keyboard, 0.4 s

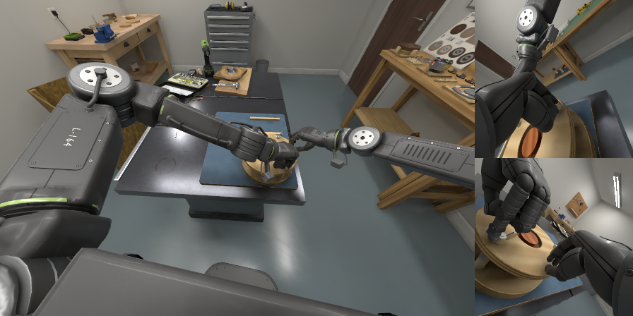R 200 414 386, -31 91 27, -69 -41 60, 5, tips 13 31 103, 17 48 105, 3 49 105, -11 49 103, -23 51 92. L 159 412 297, 24 97 10, -90 26 -34, 0, tips 17 -37 67, 14 -42 105, 5 -37 62, -8 -34 56, -19 -33 50. Base. Camera 516, 0 78 63, 100 0 0

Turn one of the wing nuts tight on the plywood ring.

R> z16 L> a16 r1 w9 index 1 1 0
